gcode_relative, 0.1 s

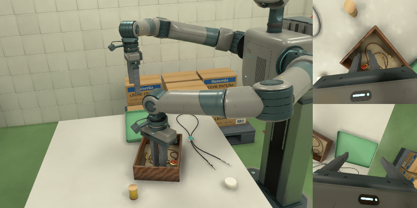R 681 -122 185, 0 0 -100, 0 -100 0, 128. L 686 284 25, 0 0 -100, 50 -87 0, 26. Camera 882 1046 651, -22 -87 -43, -96 27 -5

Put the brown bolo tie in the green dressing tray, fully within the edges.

T2 G91 G1 X-0.8 Y-0.3 Z-3.0
